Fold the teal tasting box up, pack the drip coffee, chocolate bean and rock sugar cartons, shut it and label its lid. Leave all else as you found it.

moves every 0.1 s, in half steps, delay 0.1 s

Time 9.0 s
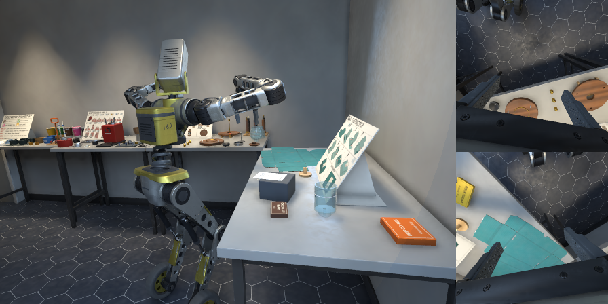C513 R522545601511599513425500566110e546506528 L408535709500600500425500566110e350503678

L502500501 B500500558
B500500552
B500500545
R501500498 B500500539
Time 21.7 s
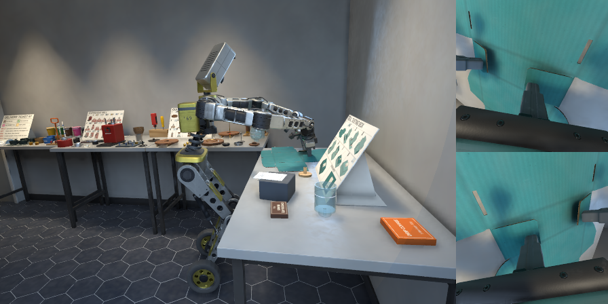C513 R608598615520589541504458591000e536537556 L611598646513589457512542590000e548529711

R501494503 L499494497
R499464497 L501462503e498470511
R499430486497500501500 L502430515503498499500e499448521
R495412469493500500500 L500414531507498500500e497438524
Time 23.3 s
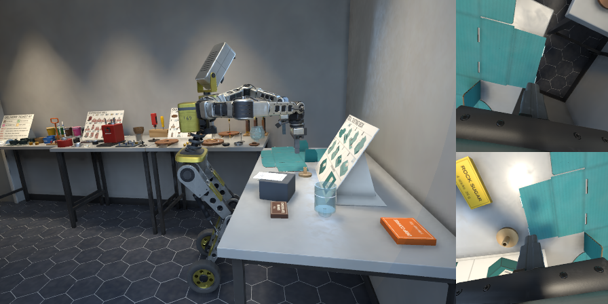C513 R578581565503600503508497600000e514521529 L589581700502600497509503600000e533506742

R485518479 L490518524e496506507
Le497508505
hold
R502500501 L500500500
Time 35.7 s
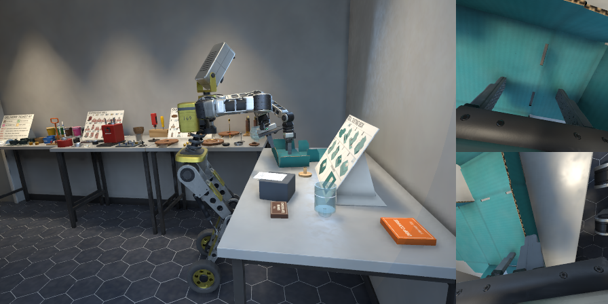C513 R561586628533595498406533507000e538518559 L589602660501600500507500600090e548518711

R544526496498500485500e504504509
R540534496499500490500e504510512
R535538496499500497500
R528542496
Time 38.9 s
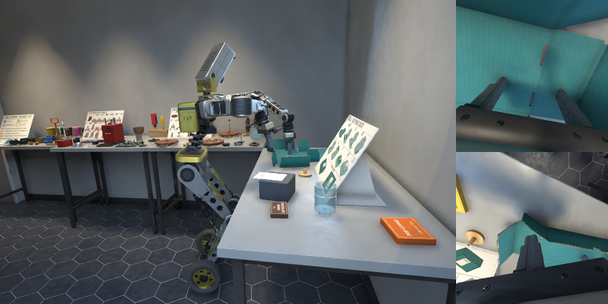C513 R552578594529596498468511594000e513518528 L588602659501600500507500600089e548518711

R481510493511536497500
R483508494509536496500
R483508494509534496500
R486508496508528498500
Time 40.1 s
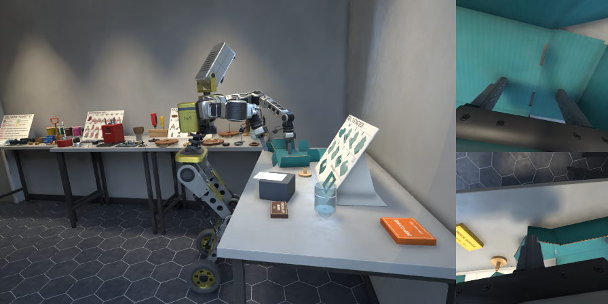C513 R545582592532595498507500600000e508522524 L588602659501600500507500600089e548518711

R522600490e502538504
R537588485500498496500e506526506
R538552483e502516504
R538514483499500497500
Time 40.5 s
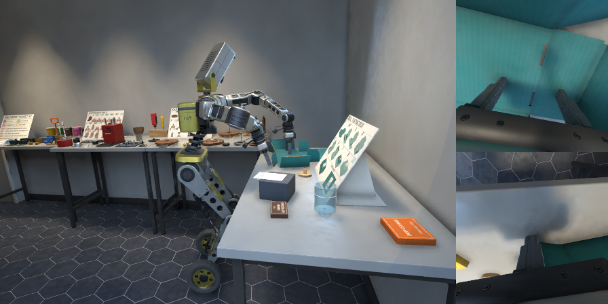C513 R550601590535594498505500600000e508529525 L588602659501600500507500600089e548518711

R541496485502500497500
R547492491505500499500
R549494499511498502500
R549494508517494503500
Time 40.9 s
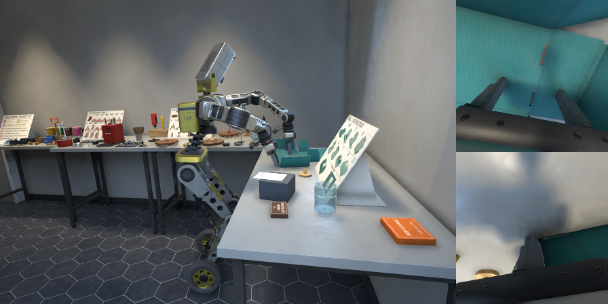C513 R559601587536593501505497600000e508529525 L588602659501600500507500600089e548518711

R546494516519494507500
R542494523518496509500
R537496532516496512500
R531496537514496515500e537492524
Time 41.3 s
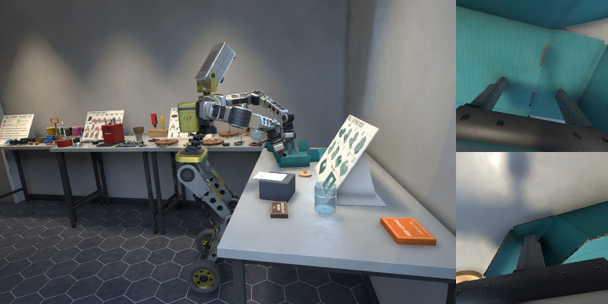C513 R569599591530594515502484599000e510529526 L588602659501600500507500600089e548518711

R525496543509496517500
R517498545505496519500
R506500541505498519500
R500502535503498518500
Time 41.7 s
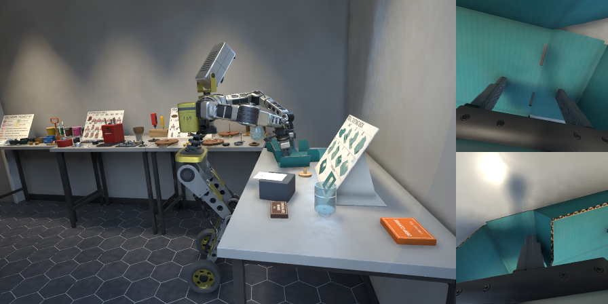C513 R573598601516596522502478598000e520528533 L588602659501600500507500600089e548518711

R492504533503498518500
R489506531503498518500
R486506524503498514500
R484506519504498509500
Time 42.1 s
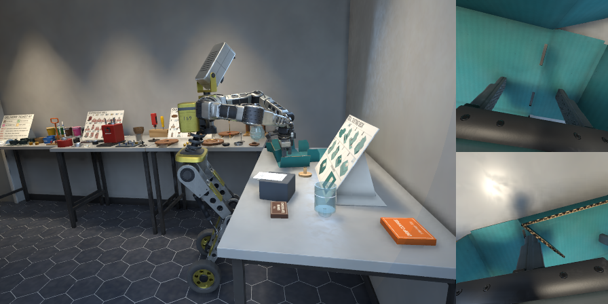C513 R571599607503597524503476597000e525529539 L588602659501600500507500600089e548518711

R485506514502498508500
R485506510
R490504505501500503500
R493504503
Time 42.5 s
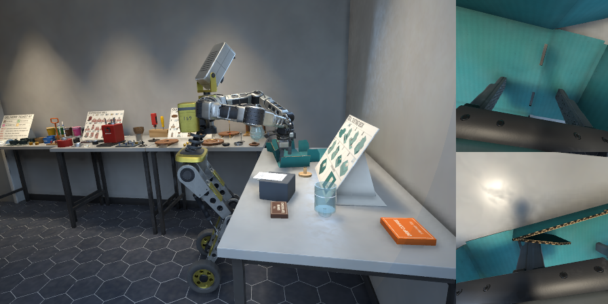C513 R568600610499597525503475597000e526530541 L588602659501600500507500600089e548518711

hold
R502502501500498500500
R510502511499488497500
R521500520499478495500
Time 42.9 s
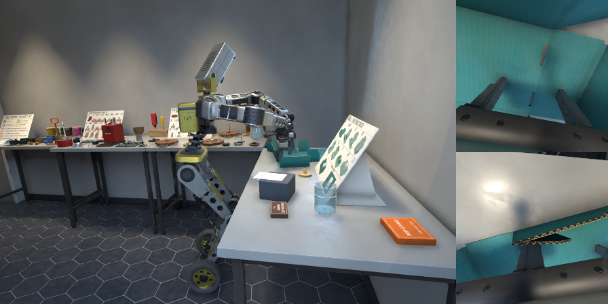C513 R567600611498597525502475597000e526530540 L588602659501600500507500600089e548518711

R533496520499474490500
R542492511500476488500
R545492506500476488500
R545494503498474487500e513492517
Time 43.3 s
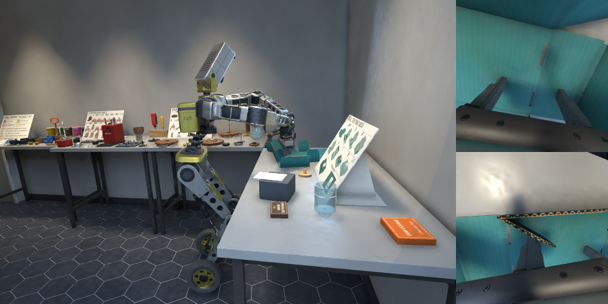C513 R574599614501597524482476595000e530531545 L588602659501600500507500600089e548518711

R543494498497474486500
R538494495498474487510 L495518501
R523496500495476492508 L496500500
R508500507492478498506 L497476501499500502489
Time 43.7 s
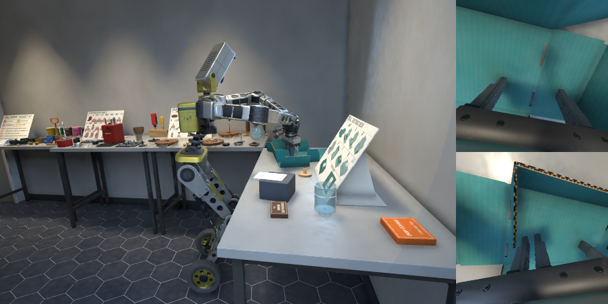C513 R583597614505597523461480590007e532530548 L588602659501600500507500600089e548518711

R500498512487474499500 L495440504498498499500
R497496512484470500510 L490414508499496497463
R498496515484468500500 L477412519501498494500e480434537
R498498515484466500510 L463420527501500491473e472432551
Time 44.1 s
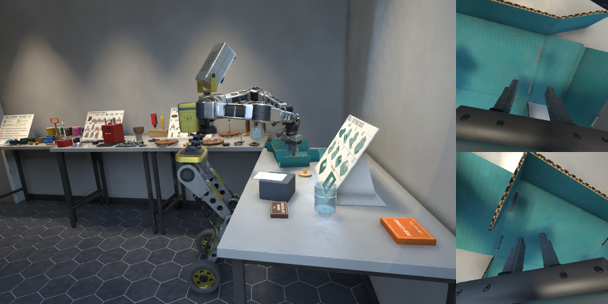C513 R583597616501599514443489581027e536529554 L587589661502600500506500600044e546511715

R498498515484466500500 L447440534498500487500e466444561
R498498515486466501510 L435462538499500486488
R499500513488466500500 L425484539500500484500
R500504512492464498512e508492521 L418496539499500483491
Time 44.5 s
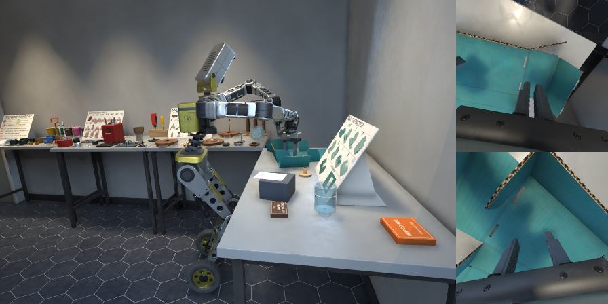C513 R582596620499600503423498564047e539527562 L574577668513599499506500600009e539498728

R501510510497464498500 L415506537497500482500
R501510510500464500511 L417512534498500480500
R499512509502464501500 L433516525500500484500
R501512510500462500511 L453516516502500489500
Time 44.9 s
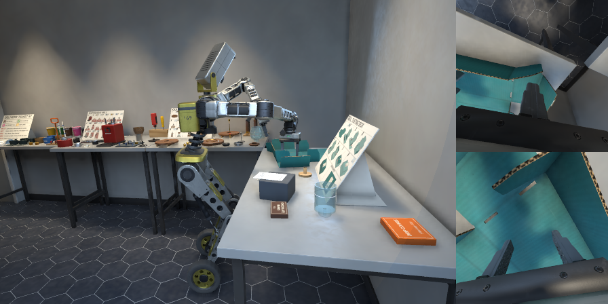C513 R582598622500600500409500541069e540527565 L556579676528596498506500600000e530495740

R501512510500462500500 L474510508500500496500
R501510510500464500507
R500508507500470500500
R500512504500476500500
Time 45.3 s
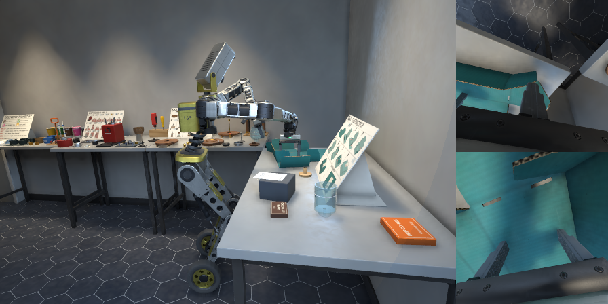C513 R583600624500600500401500514087e541529567 L551580677531595498506500600000e529495743

R501524503
R501534503500496500500e500512507
R500528500
R498528499
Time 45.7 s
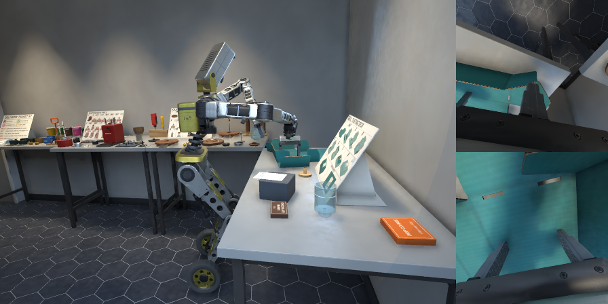C513 R583602625501600500400501506087e541530568 L551580677531595498506500600000e529495742

hold
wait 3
L504502500
L505502499
hold
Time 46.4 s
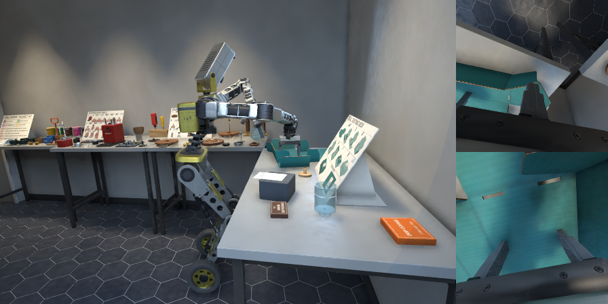C513 R583602625501600500400501506087e541530569 L551580677531595498506500600000e529495742

hold
hold
L500548500500500496500e520544502
L497592501499500490500e534588497
L514604504498500492500e527602505
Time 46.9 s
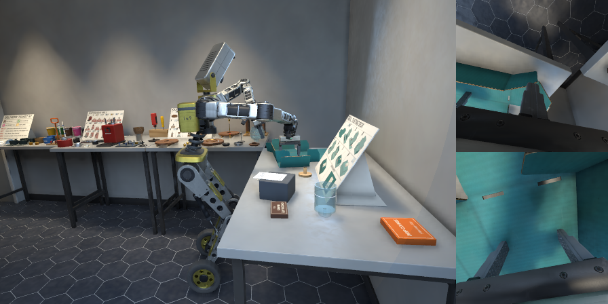C513 R583602625501600500400501506087e541530569 L551584677533595498506500600000e531499742

L534590506499500495500e515584507
L540552510e501552510
L540514510499500497500e490526520
L544496508497500498500
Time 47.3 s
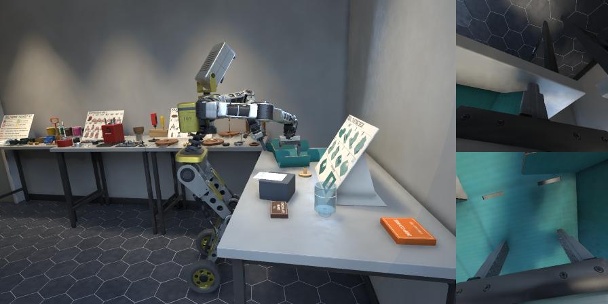C513 R583602625501600500400501506087e541530569 L556602678537593498506500600000e535517743

L549494504496502500500
L550494495491504504500
L548494487484504507500
L544494477483504509500
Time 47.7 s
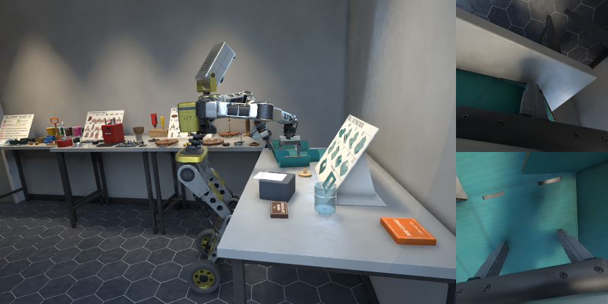C513 R583602625501600500400501506087e541529569 L566600679537593493507504600000e533517746

L538496472484506511500
L533496464485506514500
L526496460488504516500
L518496455493504519500
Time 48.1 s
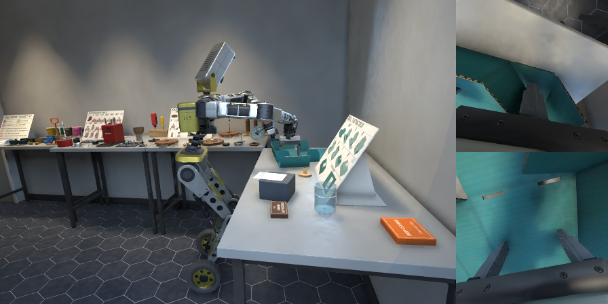C513 R583602625501600500400501506087e541529569 L574599673528594480510517598000e534517744

L512498453498502520500e528494454
L504502458500502519500
L497504466499502521500
L490506471498502520500
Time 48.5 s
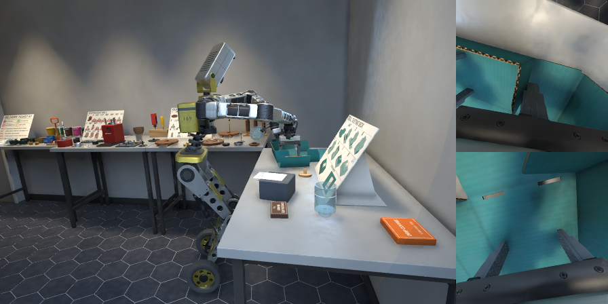C513 R583602625501600500400501506087e541530569 L576598664514596477509522597000e539517735

L484506472497502517500
L483508478499502513500
L484508484500502512500
L486508489499502509500
